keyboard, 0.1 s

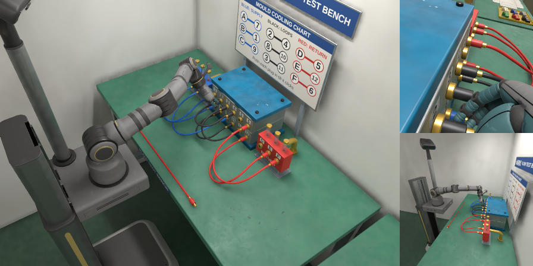R 67 1060 1222, 40 85 34, 34 20 -92, 10, tips 10 31 103, 20 52 105, 5 53 105. Base. Camera 1190, 0 72 69, 100 0 0

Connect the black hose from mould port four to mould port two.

> a4 r1 s4 k1 e1 j1 x10
